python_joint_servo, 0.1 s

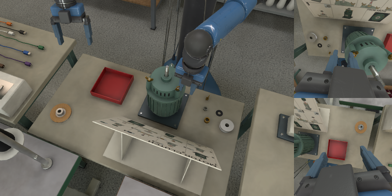R joints 39 5 116 15 -107 -42, 436 -426 350, 33 6 -94, 17 -99 0, 94. L joints -29 18 81 0 -99 13, 493 -8 246, 0 0 -100, -27 -96 0, 30. Torso joints 845. Base. Camera 938 -45 914, -49 -13 -86, -20 98 -3
right.servo_j([0.672, 0.080, 2.028, 0.268, -1.861, -0.730])
right.gripper.move(0.094)
left.servo_j([-0.497, 0.316, 1.414, -0.001, -1.725, 0.223])
left.gripper.move(0.030)
torso.move(0.845)
base.move(0.000, 0.000, 0.000)

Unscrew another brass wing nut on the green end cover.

right.servo_j([0.673, 0.081, 2.025, 0.268, -1.859, -0.730])
left.servo_j([-0.520, 0.281, 1.461, -0.001, -1.742, 0.242])
